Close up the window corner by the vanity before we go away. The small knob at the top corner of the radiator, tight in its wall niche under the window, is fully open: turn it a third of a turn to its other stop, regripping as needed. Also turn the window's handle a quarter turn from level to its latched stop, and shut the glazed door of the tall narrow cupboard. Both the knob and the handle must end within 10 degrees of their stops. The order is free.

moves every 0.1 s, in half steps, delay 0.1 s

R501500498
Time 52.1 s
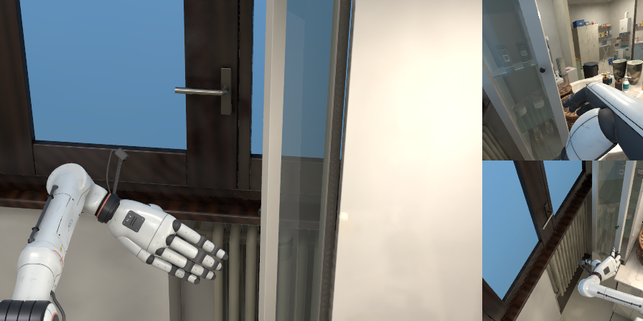C526 R478734619563567539561488421136t521485675i530648677m506649678r482650673l460647646e413711514

hold
Ri501500500m501500500r500485502l500497502
Ri503500500m502500500r501441491l502469509
Rm503500500r502416458l509424494
Ri503501500r503428424l511413455
Rr501467433l506445432
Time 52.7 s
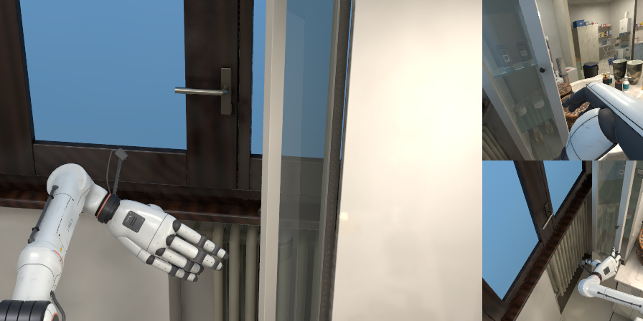C526 R478734619563567539561488421136t521485675i532648677m508649678r483590662l464610655e413711514

Rr501494464l502484451
Rl501501481
Ri500499500r501500497l501501494
R502496501504502500500t500506502i500494501m500494500l501501495
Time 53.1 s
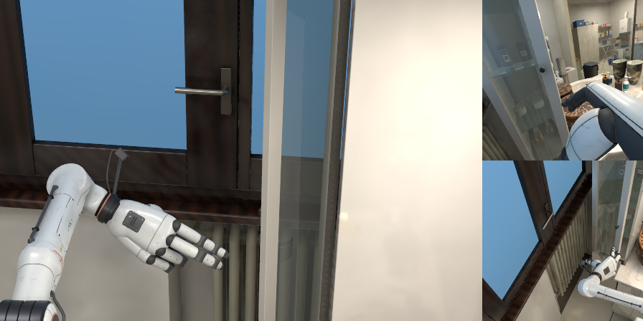C526 R478734619563567539561488421136t521484675i534648677m509649678r485557595l469554590e413711514

R507490504512504499500t500511502i500489501m500488500l500501496
R510484507520508496500t500511501i500493499m500488500
R513480509527512495500t500511500i500496498m500488500
R516478512531514495500t500509499i500494498m500488500
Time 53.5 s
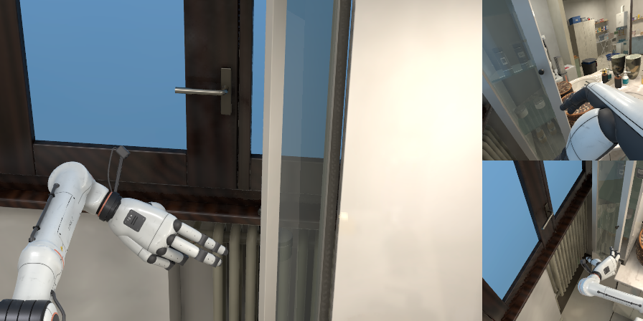C526 R479732620566563542558494419121t522494677i534635679m509639678r486557593l470555585e413710515

R518476513533514496500t500511500i500490500m500489500
R518474513534514494500t500504500i500497500m500498500l501500499
R519474512534514494500t500514501i500493501m500494500r500501497l501501497
R522474511534516494500t499500500i501500500m500499500r500500501l501500500
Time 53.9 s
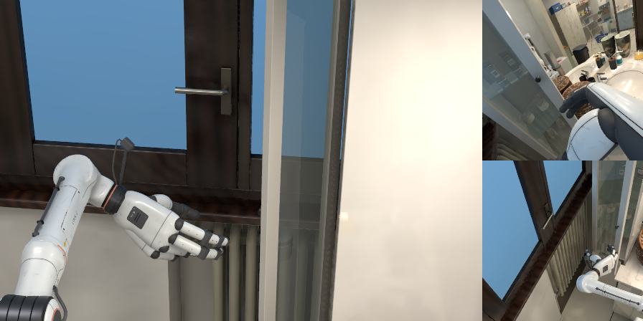C526 R483726623573549548549513414100t522506677i533627678m509626678r486557593l470555585e413710518

R525474508534516494500t500508500i500494500m500494499r500500499l500500499
R530476503536514495500t500496499i500500499m500501500r500500502l500499501
R535478497536514495500t500504500i499499500m500498500r500501500
R546480485529514496500t500496500i500501500m500502501r500500501
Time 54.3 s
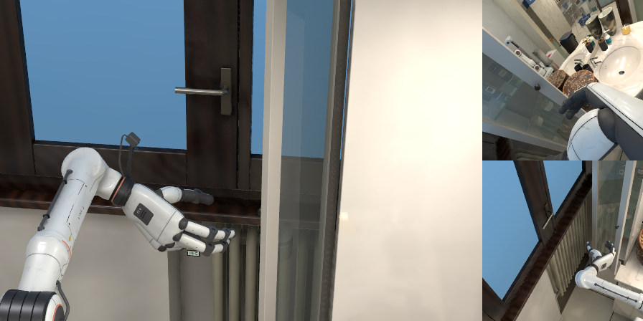C526 R490720626581531550538537415091t521511677i534624678m509623678r486557593l470555584e413711521

R556486472521512497500
R560490460514506498500
R556494454507502499500
R552498454
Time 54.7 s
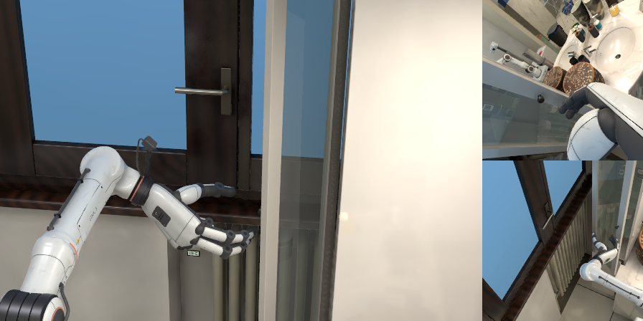C526 R501717621585522548533548419095t521508677i534625678m509624678r486557593l470555584e413710519

R553500457
R555498460i501503500
R558500464
R558500468
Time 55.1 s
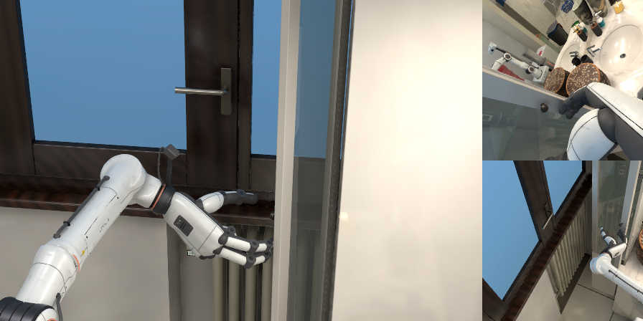C526 R513717612585522548533549420095t521508677i534624678m509625678r486557593l470555584e412711514

R559500471
R557500475
R553500479
R546498485
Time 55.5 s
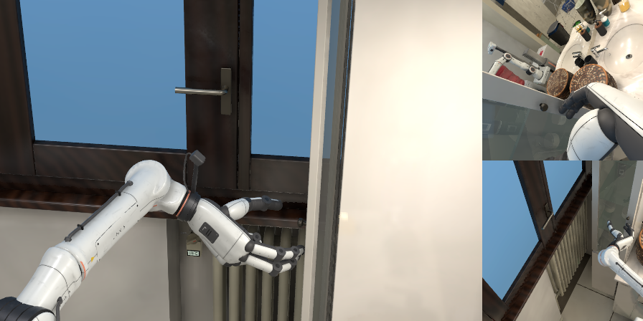C526 R525717606585522548533550420095t521508677i534625678m509625678r486557593l470555584e411711514

R534498490
R521500495
hold
hold
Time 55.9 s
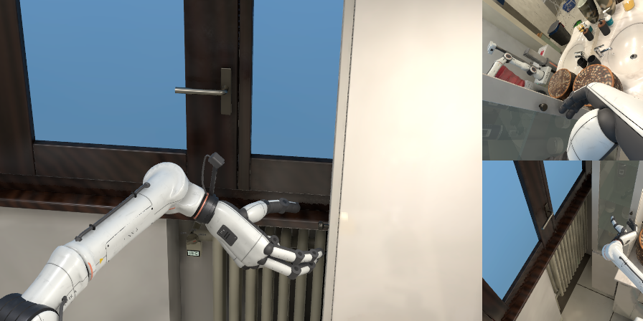C526 R533717604585522548533550419095t521508677i534625678m509625678r486557593l470555584e412710515

hold
hold
R480494504504496502500t500502500i500497500m500497500
R461488507507488504500t500508500i500492500m500491500
